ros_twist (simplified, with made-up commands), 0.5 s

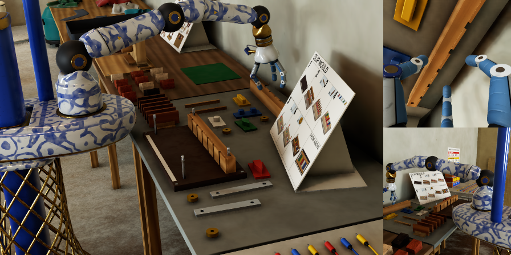R 734 176 947, 17 4 -98, 98 6 18, 75, tips 0 -45 147, 39 22 147, -40 23 147. Base. Camera 174 -1885 1638, 12 92 -37, 99 -15 -7

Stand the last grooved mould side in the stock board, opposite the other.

twist: {linear: {x: -0.012, y: -0.004, z: -0.097}, angular: {x: 0.01, y: 0.00, z: -0.03}}
gripper: {position: 0.074}
thumb: {thumb_x: 0.000, thumb_y: 0.000, thumb_z: 0.000}
index: {index_x: 0.000, index_y: 0.000, index_z: 0.000}
middle: {middle_x: 0.000, middle_y: 0.000, middle_z: 0.000}
cmd_vel: {linear: {x: 0.000, y: 0.000}, angular: {z: 0.000}}
